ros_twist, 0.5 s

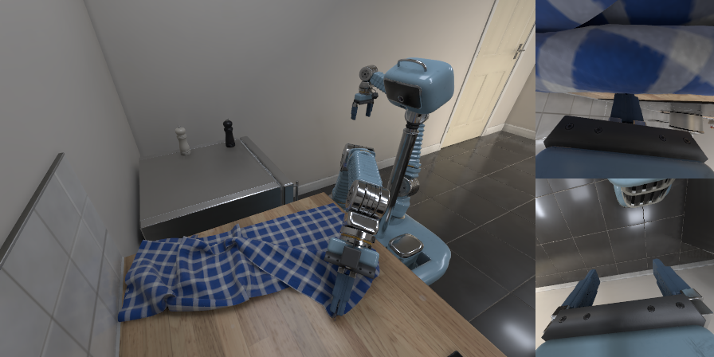R 424 -203 931, 0 0 -100, 0 100 0, 94. L -390 590 930, -47 60 -65, -79 -61 0, 3. Camera -575 806 1405, 77 -33 -55, -41 -91 -4

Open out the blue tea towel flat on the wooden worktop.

right_twist: {linear: {x: -0.001, y: 0.001, z: 0.000}, angular: {x: 0.00, y: 0.00, z: 0.00}}
right_gripper: {position: 0.094}
left_twist: {linear: {x: 0.032, y: -0.024, z: 0.091}, angular: {x: 0.26, y: 0.22, z: 0.11}}
left_gripper: {position: 0.004}
